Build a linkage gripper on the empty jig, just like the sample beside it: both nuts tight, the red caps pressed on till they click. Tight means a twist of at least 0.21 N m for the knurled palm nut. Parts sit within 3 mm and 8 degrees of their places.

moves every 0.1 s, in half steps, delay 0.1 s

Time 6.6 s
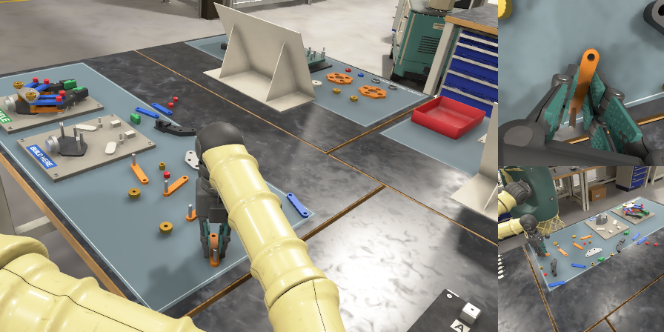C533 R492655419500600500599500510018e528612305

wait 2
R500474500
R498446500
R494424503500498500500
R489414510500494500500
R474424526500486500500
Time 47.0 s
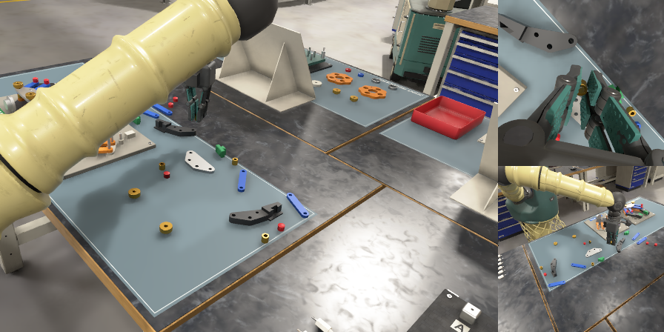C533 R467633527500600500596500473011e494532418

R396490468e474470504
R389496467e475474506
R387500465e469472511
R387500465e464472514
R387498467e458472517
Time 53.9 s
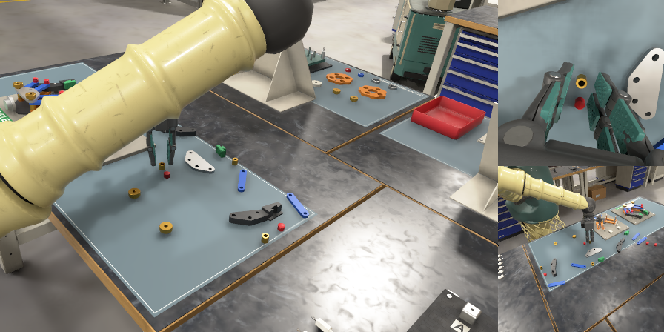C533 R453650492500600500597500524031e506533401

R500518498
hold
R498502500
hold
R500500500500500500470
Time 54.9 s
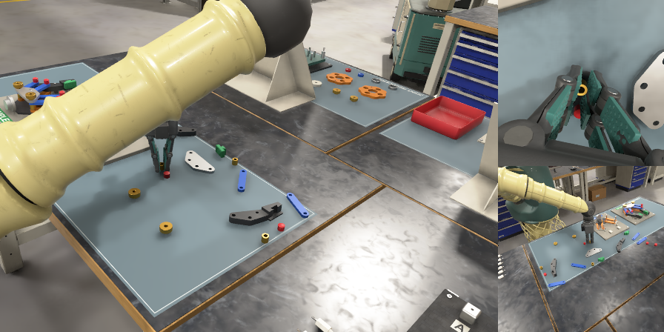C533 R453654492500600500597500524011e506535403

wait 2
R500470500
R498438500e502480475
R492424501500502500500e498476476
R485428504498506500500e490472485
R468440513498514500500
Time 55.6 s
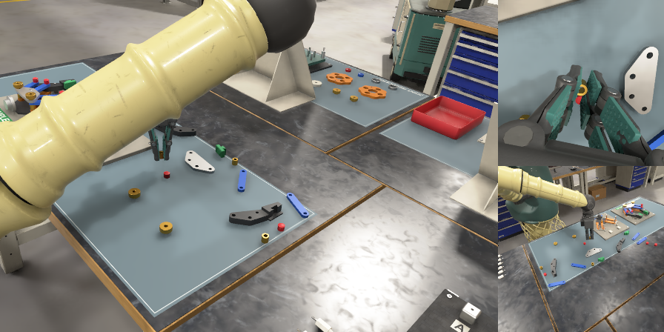C533 R452643492500600501597500524011e506531399

R447456521500522500500
R423472524500532500500e447464547
R404484532500540500500e435466561
R391494538500546500500e418466572
R381498541500550500500e405466576
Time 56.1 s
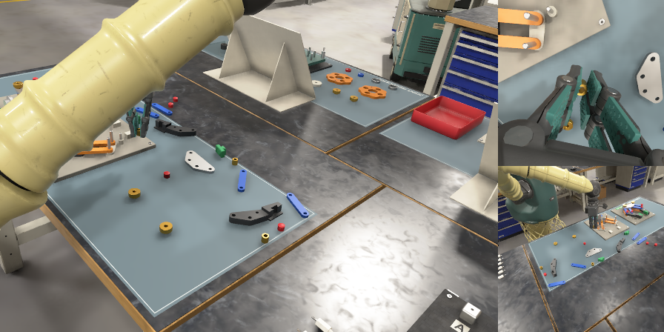C533 R432632499500600500600500494011e488519412

R377500540500552500500e400468575
R375500540502550502500e396472571
R381502539502546502500e397480563
R393506537502538502500e406488556
R425516526502524502500e434500543
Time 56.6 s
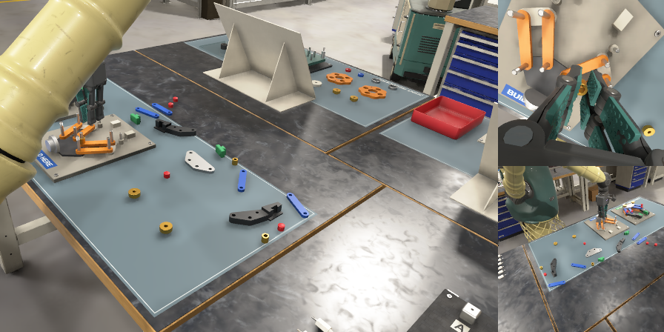C533 R399633510501600499587499450011e460513431

R460524514e466510530
R485522504500502502500
R498510500
R500502500
hold
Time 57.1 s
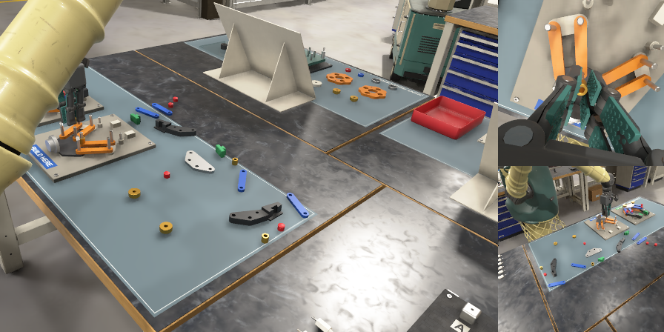C533 R391637513500600500583500444011e455514435

hold
hold
hold
R502500500
R502504500
R502510498
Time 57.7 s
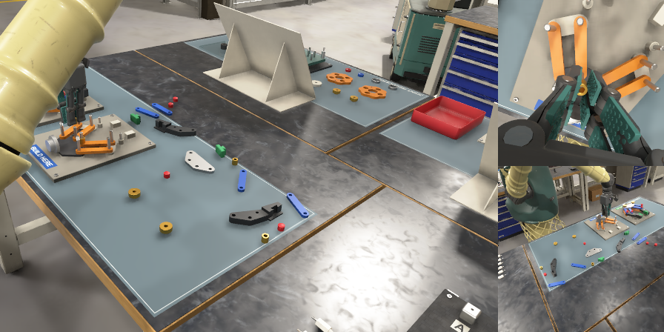C533 R391637513500600500583500444011e455514435

R500512498
R498510500
R498510500
R500510500
R500510500500500502500
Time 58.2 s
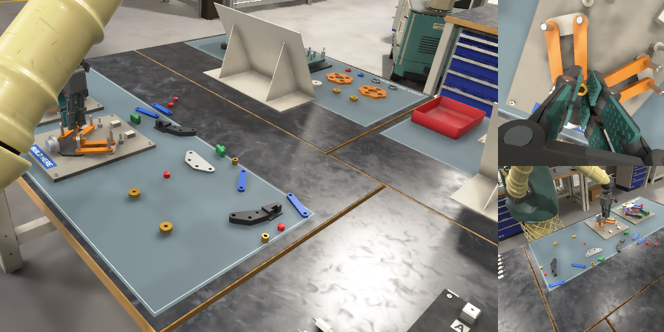C533 R391640513500600500583500444011e455515436

R498510498
R498512498
R500512500
R500510500
R500510500
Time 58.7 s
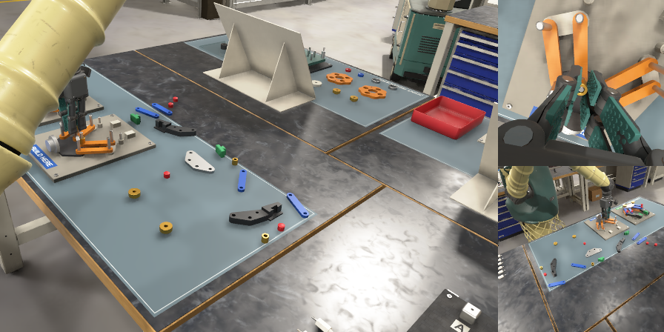C533 R391644513499600500583501444011e455517438

R500510500e501508506
R500510500e503508506
R500512500e499506504
R500510500e497504505
R498508500e498502502
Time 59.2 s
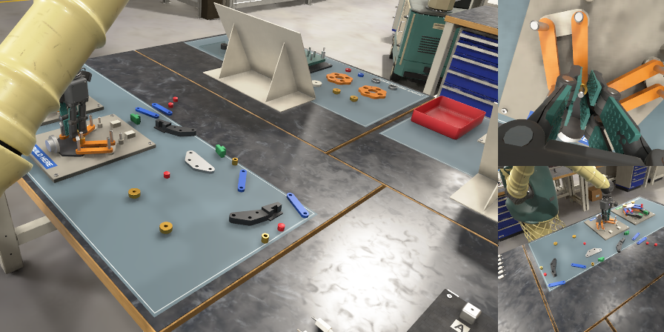C533 R391647513499600500583501444011e455518439

R500504500500500500510e500502502
R500502500500500500508e500502500
hold
hold
hold
hold
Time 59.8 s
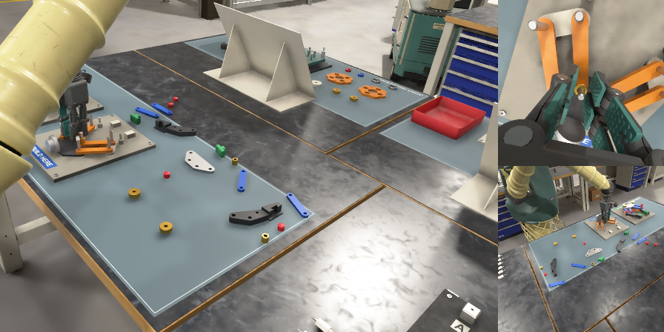C533 R391647513499600500583501444019e454519439

R500476498
R500452500e509480480
R508438499e516476473
R524442498500502500519e523478468
R556458497500506500500e540484461
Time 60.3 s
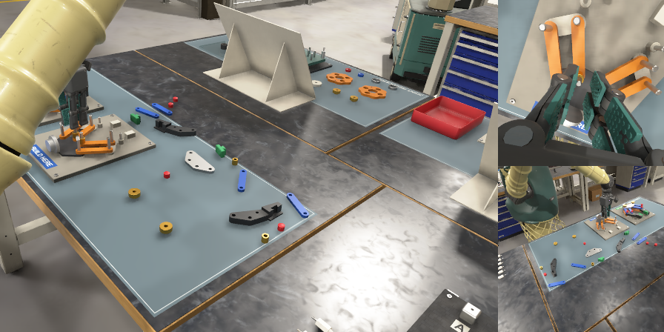C533 R394636512499600500583501444022e458514433

R588476492500510500500e556494457
R608490491500516500500e562498454
R616498490500520498500e560502454
R618500491500522498500e558504456
R618500491498522498500e554504455
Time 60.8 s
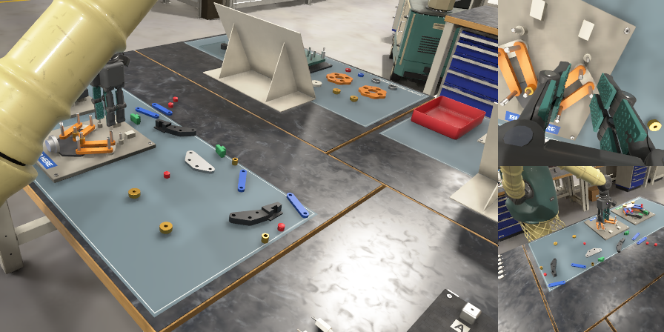C533 R423633510499600501573501431038e474513421

R618500491500522498500e552506455
R616500490500524498500e550508456
R618500489500524498500e548508456
R618500491500522498500e544510461
R616502492500522498500e541512463
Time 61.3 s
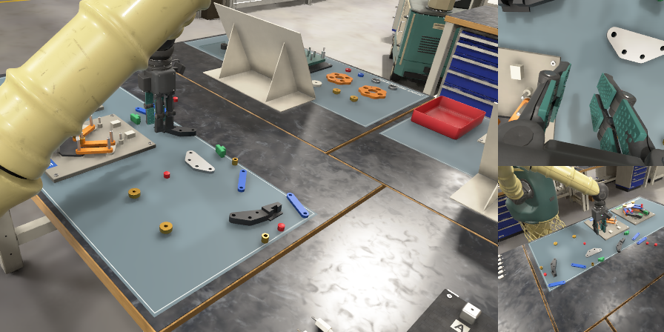C533 R456633507499600500556501417038e489516408

R616506492500522498500e537516466
R616512492500522498500e536520470
R614516492500522498500e534522474
R610522491500518498500e533526481
R602524492500514498500e530526483
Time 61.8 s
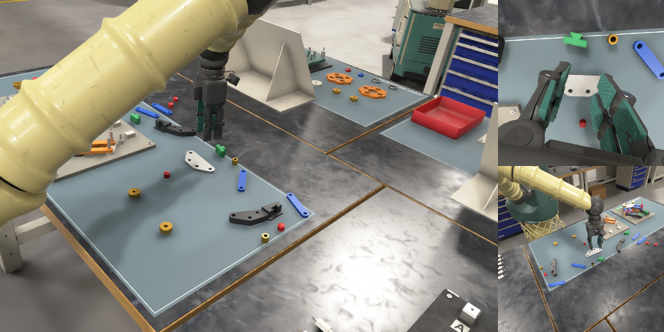C533 R488637505500600500538500408038e499523400

R576518494500508498500e523522490
R548512496
R520504499
R504500501
hold
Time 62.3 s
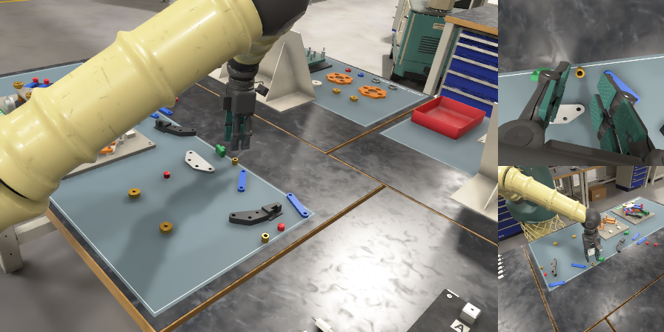C533 R500640504500600500535500406038e503526398

R498500500500502500500
hold
R498502500500500500492
R498518500
R498538500
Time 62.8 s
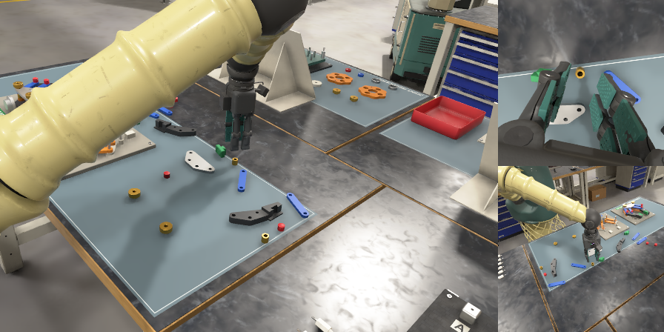C533 R500640504500600500534500406033e503526398

R498552500
R498552502e505524517
R498540500e508522511
R500524500
R500512498
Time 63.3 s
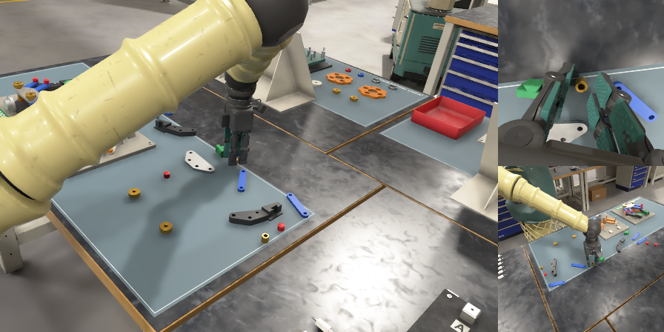C533 R500653505500600500534500406030e504532403

hold
hold
R498498500500500500470
R498500500
hold
hold
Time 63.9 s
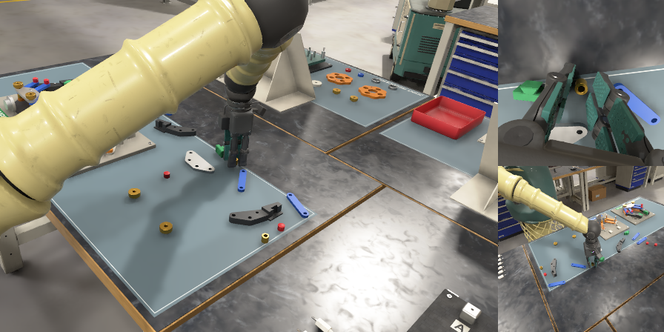C533 R500654504500600500534500406011e504532403

hold
hold
R500472500
R498446500
R494426499e494470475
R486422498e494470475
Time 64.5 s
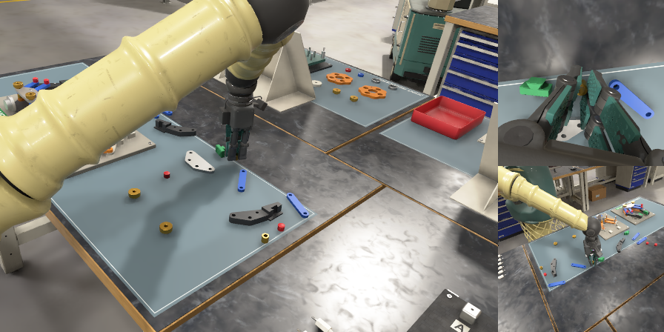C533 R500646504500600500534500406011e503528400

R465434497
R441450497
R414468495e470464503
R395482492e467466509
R389492489e462468516
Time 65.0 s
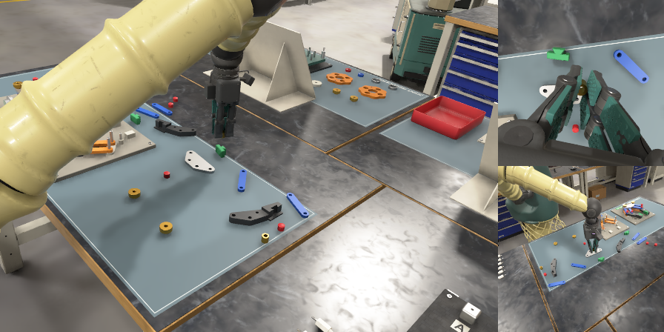C533 R484632503500600500534500406011e496518398

R385498490e459468521
R381500493e455470525
R379498493e452472530
R379498493e448472531
R381500493e446474531
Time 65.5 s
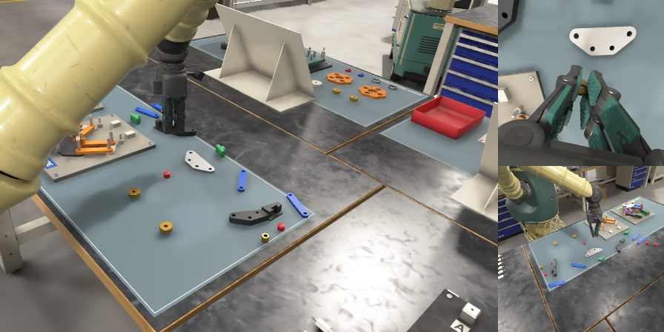C533 R452632501501600500534500406011e482509406

R383500490e444476531
R381500491500500502500e440476532
R381500493e437478534
R381500493e435480535
R387500492e436484532
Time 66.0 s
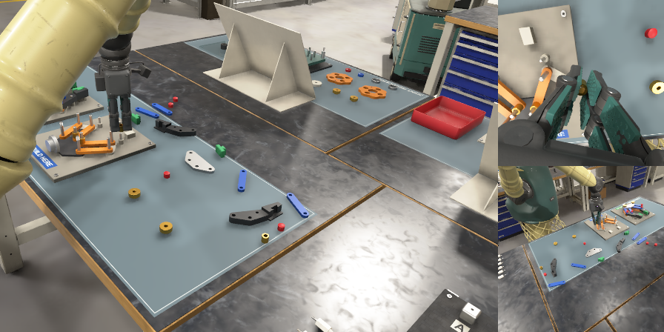C533 R419632498501600500534500406011e464502416

R397502490e440488530
R422508494e453494526
R453514497e471502521
R480514499e490504512
R496508501e499504506
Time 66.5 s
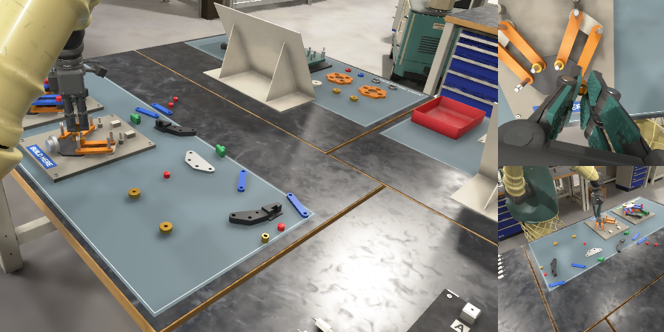C533 R398634497500600500534500406011e453500422

R500502500e502502502
hold
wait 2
R500500500
R500504500
R500508500
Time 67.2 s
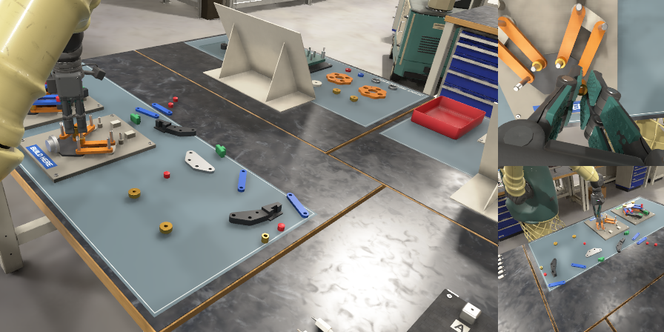C533 R398635497500600500534500406011e453501423

R500512500502500502500
R500512500
R500510500
R498510500
R498510500
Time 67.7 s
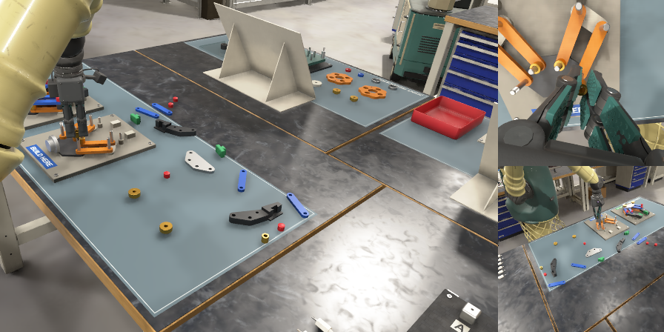C533 R398638497499600501534501406011e452502424

R500510498
R500510498
R500512500
R500512500
R500510500
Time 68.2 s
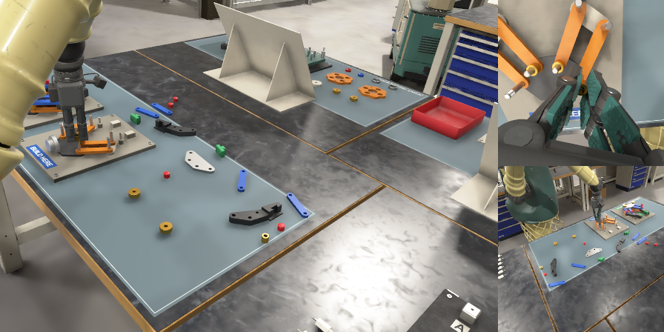C533 R398641497499600501534501406011e451503426

R500510500e503508508
R500510500
R500510500
R498510500
R498510500
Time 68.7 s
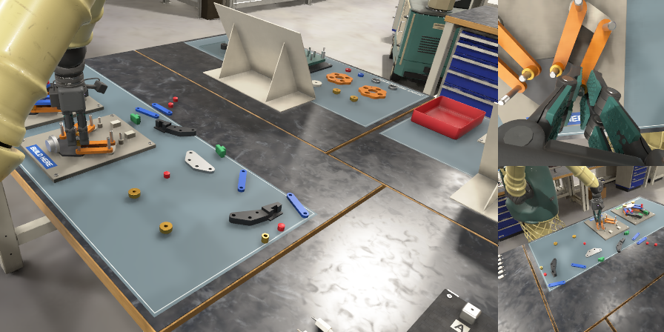C533 R398644497499600501534501406011e451504428

R500512500
R500512498
R498510498
R498508500
R500506500500500500510
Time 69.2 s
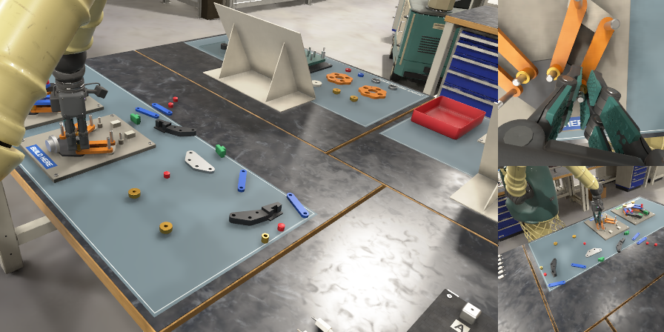C533 R398647497499600501534501406011e450505429

R500502500500500500508
hold
hold
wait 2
R500474500
R500450500e518484473
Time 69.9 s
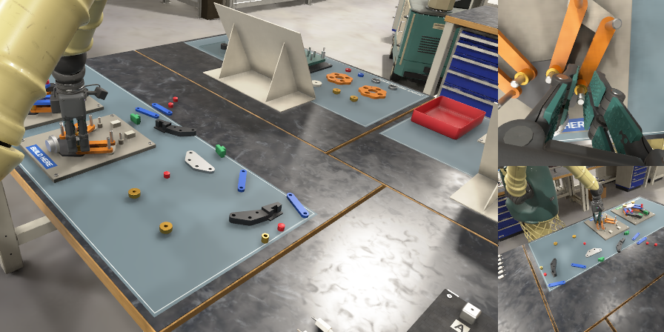C533 R398647497499600501534501406019e450504428

R507438495
R524440486498500500519
R552458469498502500500e546480444
R582476455500506500500e560484434
R598492444500508500500e566488429
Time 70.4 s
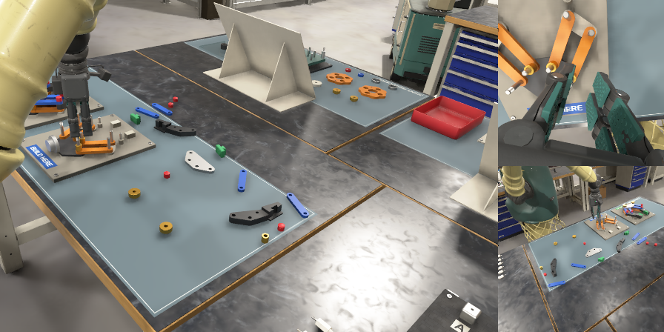C533 R404634493499600501534501406036e458499418

R602498441500510500500e565492427
R604500441498512498500e563494425
R606498443498512498500e558496422
R606500441500512498500e556500420
R606500441500512498500e554502417
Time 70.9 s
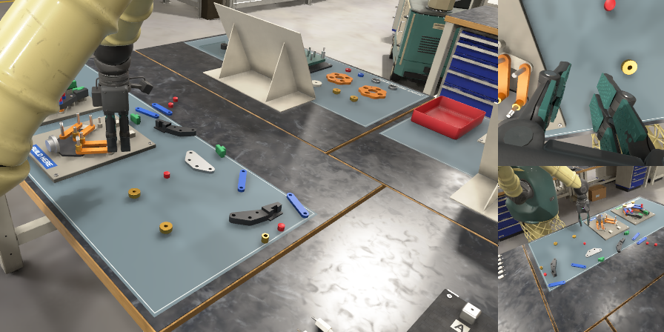C533 R432633478499600501524501403038e476497396

R604498441498514498500e552506417
R604498441498514498500e549508415
R606500441498512498500e545510414
R606500441500512498500e541512413
R606500441499512496500e537514413
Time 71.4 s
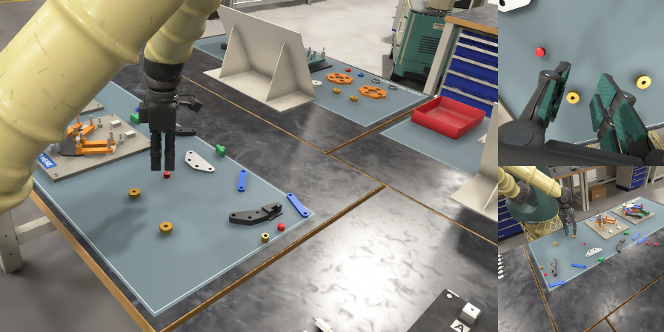C533 R464633460498600501512501401038e494501367

R606500441497512496500e531516416
R604504441498512498500e528520421
R604508443498512498500e525520425
R599512446499512496500e515514439
R591514449497512496500e478476477
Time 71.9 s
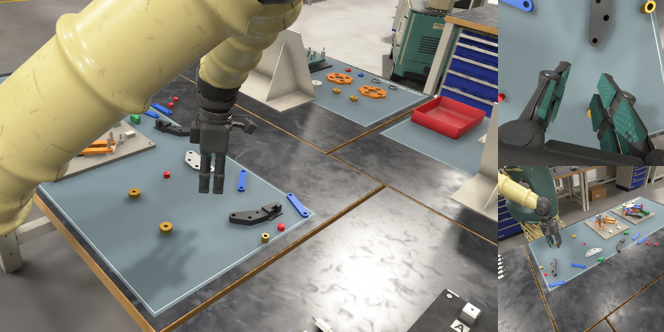C533 R493634443499600501500501400038e502507344

R589514449497510496500e446444515
R591514449499508496500e449448522
R578514455e468468517
R559510466500502498500e479480520
R536508482e483486519
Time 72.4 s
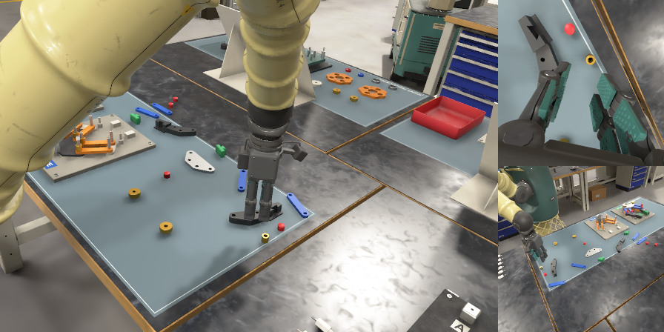C533 R516639430499600501494501400038e493498346

hold
hold
hold
R500502500500500500492
R498520502e495496529
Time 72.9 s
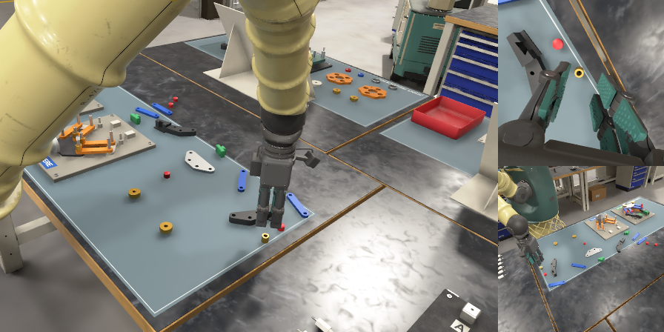C533 R519640429500600500493500400038e492497348

R497538505e491496556
R495550505e501506557
R496552503e513516544
R500542498e513516530
R500526498e509512517
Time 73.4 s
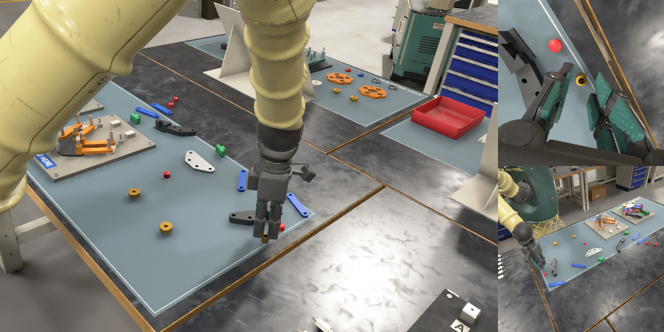C533 R518651430499600500493500400030e493499361

R496510501e505506507
Re500502502
R500500500
hold
R500500500500500498470
